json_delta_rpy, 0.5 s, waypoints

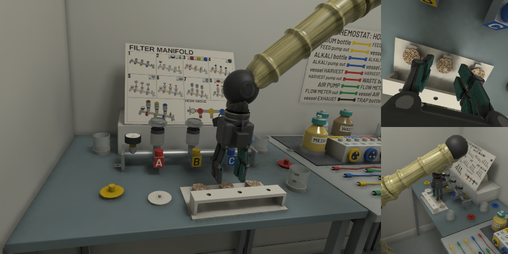R 643 -129 59, 0 0 -100, -32 -95 0, 54. Camera 215 298 362, 79 -54 -29, -54 -84 8

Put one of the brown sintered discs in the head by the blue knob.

{"arm": {"position": {"x": 1.8, "y": -0.1, "z": -23.0}, "rotation": {"roll": -0.1, "pitch": 0.2, "yaw": 0.3}}}
